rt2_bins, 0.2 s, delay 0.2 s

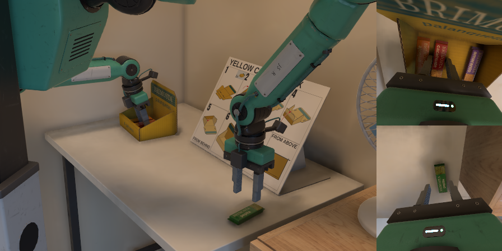R 183 -467 62, 1 0 -100, -51 -86 0, 46. L 658 -35 21, 18 -20 -96, -72 -69 1, 35. Base. Camera -785 -590 594, 90 25 -36, 27 -96 1

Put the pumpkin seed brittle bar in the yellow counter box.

0 127 127 113 128 128 128 147 126 130 150 128 128 128 173 128 128 128
